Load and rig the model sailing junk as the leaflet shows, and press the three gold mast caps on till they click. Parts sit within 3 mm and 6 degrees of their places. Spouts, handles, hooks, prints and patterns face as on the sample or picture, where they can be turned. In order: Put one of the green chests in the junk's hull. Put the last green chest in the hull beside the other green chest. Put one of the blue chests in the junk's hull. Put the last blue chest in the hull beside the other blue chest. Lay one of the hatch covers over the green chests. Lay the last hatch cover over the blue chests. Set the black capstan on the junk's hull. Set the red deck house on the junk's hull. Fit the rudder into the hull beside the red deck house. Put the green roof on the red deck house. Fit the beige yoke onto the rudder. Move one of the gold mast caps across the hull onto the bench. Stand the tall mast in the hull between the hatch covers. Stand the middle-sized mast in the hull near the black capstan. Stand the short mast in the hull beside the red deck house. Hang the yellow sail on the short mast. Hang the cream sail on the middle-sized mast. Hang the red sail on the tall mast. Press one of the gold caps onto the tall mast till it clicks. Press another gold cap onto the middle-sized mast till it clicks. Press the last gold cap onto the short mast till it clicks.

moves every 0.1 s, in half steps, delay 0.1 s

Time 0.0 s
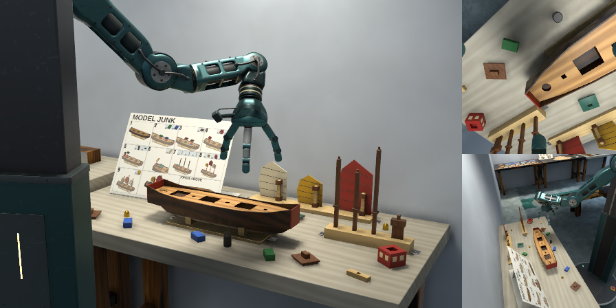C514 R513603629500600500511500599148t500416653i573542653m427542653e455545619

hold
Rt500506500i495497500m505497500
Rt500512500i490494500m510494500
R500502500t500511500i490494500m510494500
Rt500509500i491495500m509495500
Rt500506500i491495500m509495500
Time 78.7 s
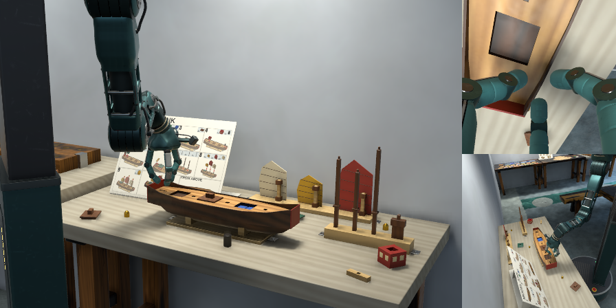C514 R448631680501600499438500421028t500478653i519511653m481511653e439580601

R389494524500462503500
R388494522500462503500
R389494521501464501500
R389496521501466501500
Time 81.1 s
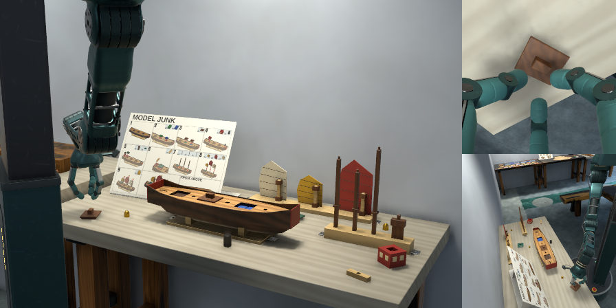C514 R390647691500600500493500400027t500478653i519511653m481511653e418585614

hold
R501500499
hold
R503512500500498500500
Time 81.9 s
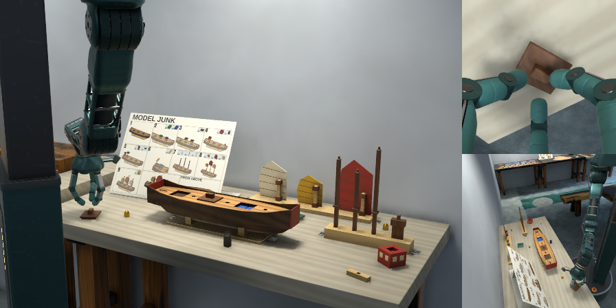C514 R391653692500600500495500400027t500478653i519511653m481511653e418585615

R501532499
R501518499
hold
hold
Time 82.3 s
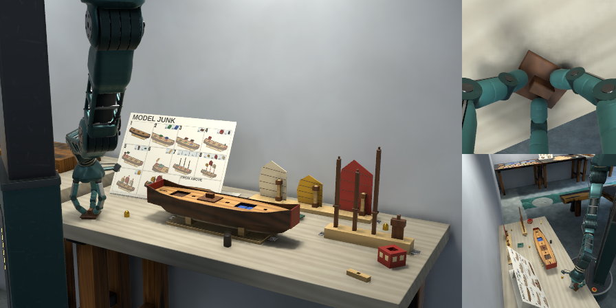C514 R391659691500600500497500400027t500478653i519511653m481511653e418584616

R500500500t500502500i499499500m501499500
Rt500506500i495497500m505497500
hold
Rt500506500i495497500m505497500
Rt500506500i495497500m505497500
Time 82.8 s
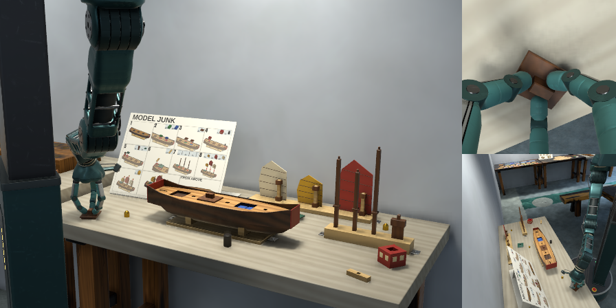C514 R391659691500600500497500400018t500483653i515509653m485509653e418584616

Rt500506500i495497500m505497500
Rt500502499i497498498m503498498
Rt500506497i492495495m508495495
Rt500509494i487492491m513493491
Rt500510494i485492491m514492491
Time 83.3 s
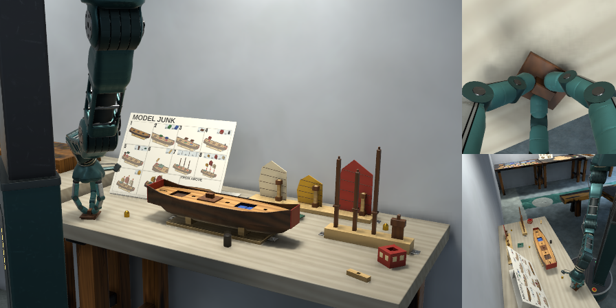C514 R391659691500600500497500400013t500486653i513507653m487508653e418584616

hold
hold
R501480499500506500500m513493493
R504456499500512500500
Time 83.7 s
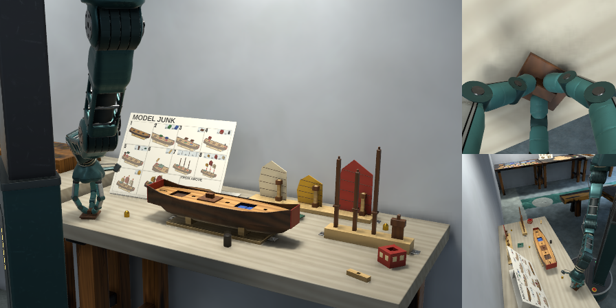C514 R391659691500600500497500400011t500488652i512507652m488507652e418584616

R514428495500522500500
R530416485500532500500
R548418475500538500500
R563434467497540500500
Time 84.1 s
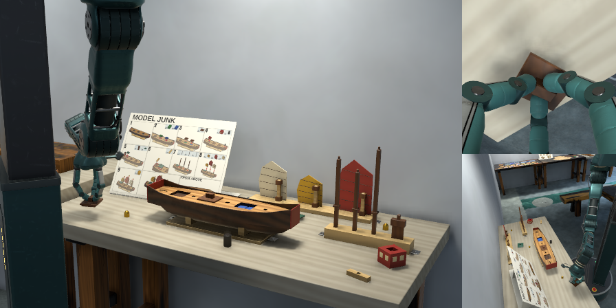C514 R394646690500600501482501402011t500488652i512507652m488507652e420587613

R573452463497540500500
R577466461499540499500
R581480460499540499500
R581488460499540499500
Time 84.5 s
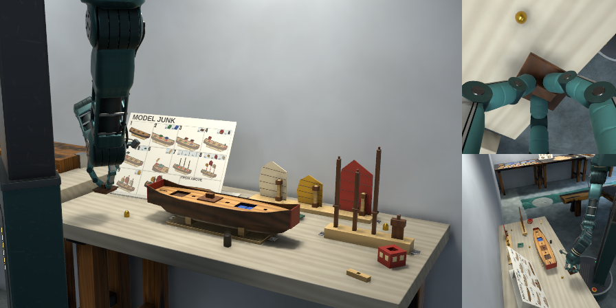C514 R408635683500600500455500411011t500488652i512507652m488507652e425591607

R578494460499540499500
R578496463499540499500
R577498464499540499500
R577498467499540499500
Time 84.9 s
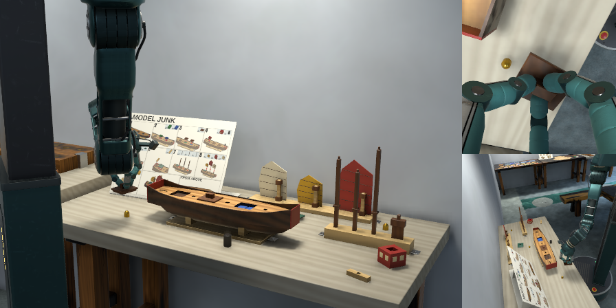C514 R425633675500600500431500427011t500488652i512507652m488507652e431595601

R577498470500540500500
R578498471500540500500
R580498473499538499500
R580496476499538499500i486493492m514493493
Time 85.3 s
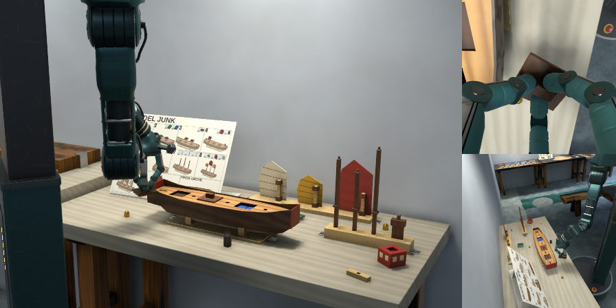C514 R441633668499600500413500450011t500488652i512507652m488507652e436597598

R580498478499540499500i486493492m514493493
R581498480499540499500i486493492m514493493
R582498484499540499500t500508496i485493492m514494493
R584496486500540500500i485493492m514494492
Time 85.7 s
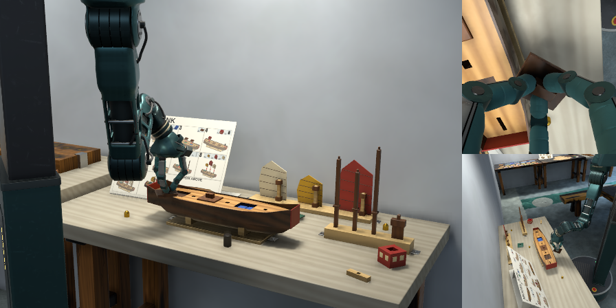C514 R457632663500600500403500476011t500488652i512507652m488507652e440597597

R585496487500540500500i485493492m514494492
R589498489500538497500i485493492m514494492
R591498490500538497500i485493492m514494493
R592498491499540499500i485493492m514494492
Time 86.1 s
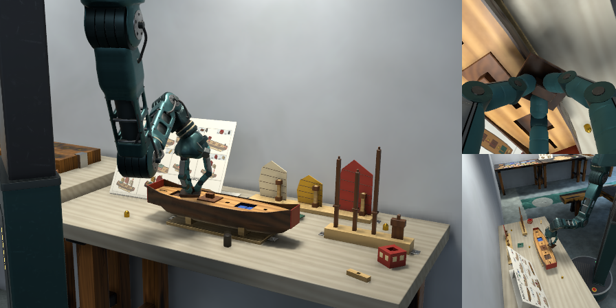C514 R475632661500600500400500505011t500488652i512507652m488507652e446596600

R596498493500540500500i485493492m514494493
R602500493500540500500i485493492m514494492
R602502493500536500500i485493492m514494492
R598506491500534497500i485493492m514494492
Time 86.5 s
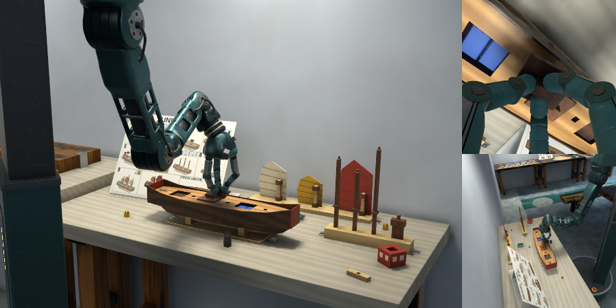C514 R495632659499600500406499533011t500488652i512507652m488507652e455592606

R575510494500522497500i485493492m514494492
R550514496i485493492m514494493
R524510499i485493492m514494493
Ri485493491m514494492
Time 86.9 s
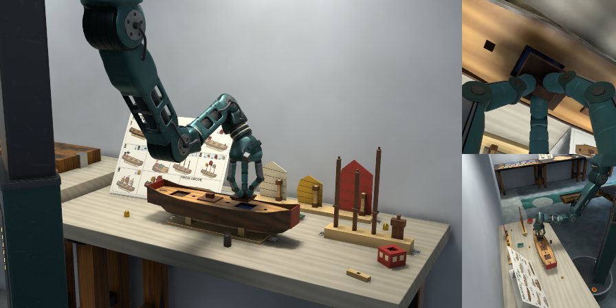C514 R512634658500600500412500548011t500488652i512507652m488507652e464588610

Ri485493491m514494492
Ri485493491m514494492
Ri485494492m514494492
R497506497500502500500i485494492m514494492
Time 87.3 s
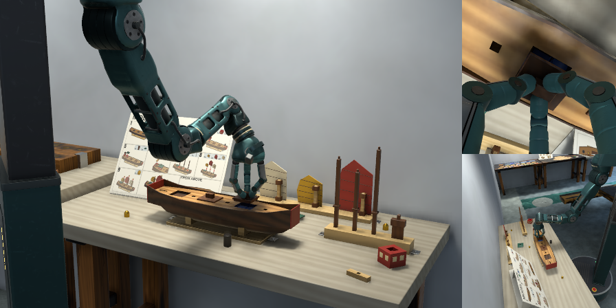C514 R513634658500600500412500548011t500488652i512507652m488507652e464588610

R496512496i485494492m514494492
R496514496i485494492m514494492
R499512499i485494492m514494492
Ri485494492m514494492
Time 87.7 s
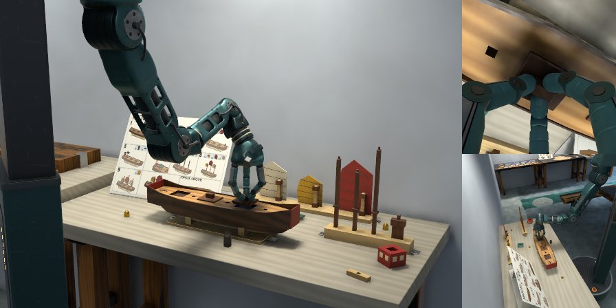C514 R512637657500600500413500549011t500488652i512507652m488507652e464588609

Ri485494492m514494492
Ri485494492m515494492
Ri485494492m515494492
R500500500i485494492m515494492
R501502499499500501500i485494492m515494492
R504504499500498503500i485494492m515494492
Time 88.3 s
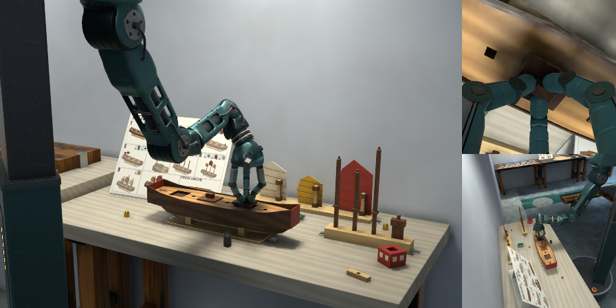C514 R512637657500600500413500549011t500488652i512507652m488507652e463588609

R504506499500498503500i485494492m515494492
R501508499i485494492m515495492
R500510500i485494492m515495492
R500510500i485494492m515495492
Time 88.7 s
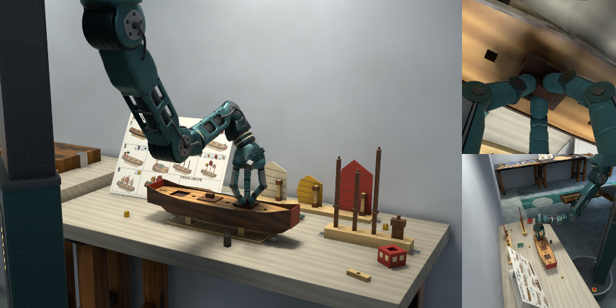C514 R513639657498600499412499548011t500488652i512507652m488507652e464588609

Ri485494492m515495492
Ri485494492m515495492
Ri485494491m515495492
Ri485494492m515495493
Rt500506497i488496494m511496494
Rt500502499i496498498m504499498
Rt500499500i501500500m499500500
Rt500499500
R500502500t500498500i501501500m499501500
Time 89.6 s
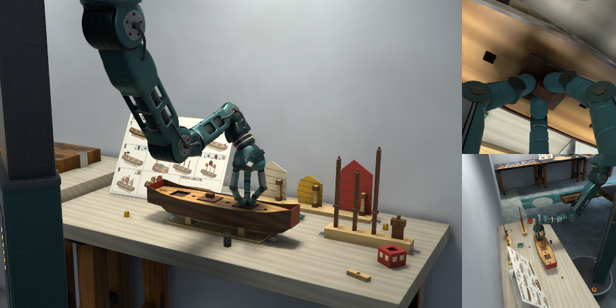C514 R513640657499600500412499548013t500486652i513508652m487508652e464588609

Rt500498500i502501500m498501500
Rt500493500i505503500m495503500
Rt500490500i507504500m492505500
Rt500490500i508505500m492505500
Rt500492501i507504500m493504501
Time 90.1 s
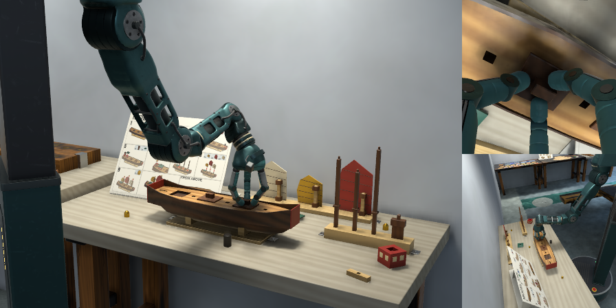C514 R513640657499600500412499548026t500479651i518510652m481511652e464588609

Rt500496501m495503501
Rt500501501i503502501
Rt500503500i499499500
Ri497498501m498501502
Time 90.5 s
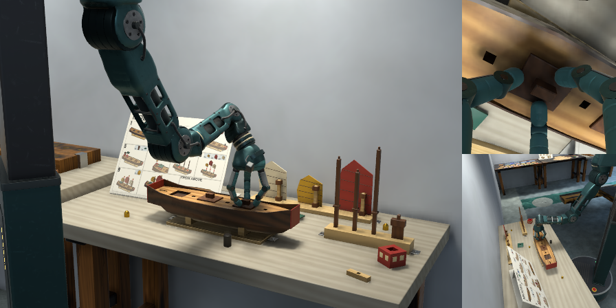C514 R513640657499600500412499548036t500474653i523514652m478513652e464588609

hold
R500500500t500499500i499499500m498501501
R500488500m498501501
R497474497500498500500
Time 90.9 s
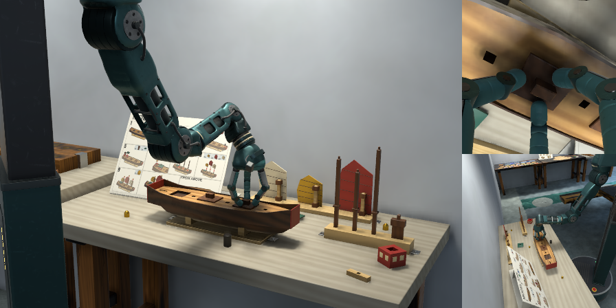C514 R513639657499600500412499548034t500476652i521512653m477513653e464588609

R486464477500488500500m501500500
R471466453500478500500m502499499
R460474436500470500500
R457486430501466499500
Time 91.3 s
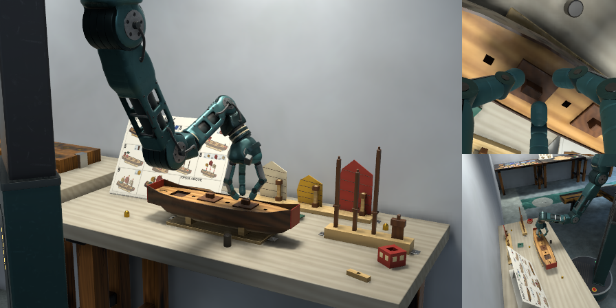C514 R509633651499600500408499538034t500475652i521512652m477513653e461591604

R458508434500464500500m501499500
R463530441500464500500
R472552454499464499500
R481566469499468499500
